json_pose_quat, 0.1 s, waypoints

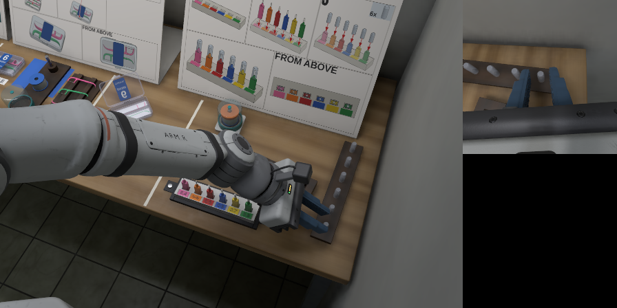R 223 -590 51, -23 -70 -67, -95 31 0, 24. Base. Camera -64 -426 741, 54 -2 -84, -10 -99 -3
{"arm": {"position": [0.223, -0.590, 0.051], "rotation": [0.326, 0.538, -0.740, 0.238], "gripper": 0.024}, "base": [0.000, 0.000, 0.000]}

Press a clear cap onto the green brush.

{"arm": {"position": [0.221, -0.599, 0.031]}}
